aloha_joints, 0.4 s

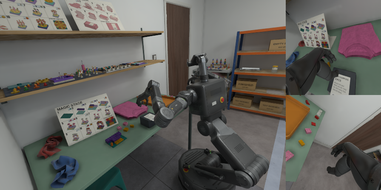R joints 66 69 -28 130 68 -96 47, 448 -301 134, 0 0 -100, 100 0 0, 44, tips 15 17 125, 24 76 125, 6 76 125, -10 40 66, -21 39 60. L joints 107 114 -62 139 80 -90 75, 316 451 173, 17 -15 -97, -66 -75 0, 33, tips 15 -23 124, 24 -71 125, 6 -71 125, -10 -41 66, -22 -39 59. Torso joints 153. Base. Camera -614 974 648, 82 -46 -34, -52 -85 -9
[1.861, 1.995, -1.090, 2.423, 1.404, -1.569, 1.309, 0.34, 0.015, -0.023, 0.124, 0.024, -0.071, 0.125, 0.006, -0.071, 0.125, -0.010, -0.041, 0.066, -0.022, -0.039, 0.059, 1.148, 1.197, -0.486, 2.273, 1.184, -1.674, 0.826, 0.46, 0.015, 0.017, 0.125, 0.024, 0.076, 0.125, 0.006, 0.076, 0.125, -0.010, 0.040, 0.066, -0.021, 0.039, 0.060, 0.153, 0.000, 0.000, 0.000]

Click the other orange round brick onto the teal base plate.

[1.860, 1.991, -1.089, 2.421, 1.403, -1.571, 1.310, 0.34, 0.015, -0.023, 0.124, 0.024, -0.071, 0.125, 0.006, -0.071, 0.125, -0.010, -0.041, 0.066, -0.021, -0.039, 0.059, 1.147, 1.197, -0.485, 2.272, 1.184, -1.672, 0.826, 0.46, 0.015, 0.017, 0.125, 0.023, 0.076, 0.125, 0.006, 0.076, 0.125, -0.010, 0.040, 0.066, -0.021, 0.039, 0.059, 0.153, 0.013, 0.006, -0.182]
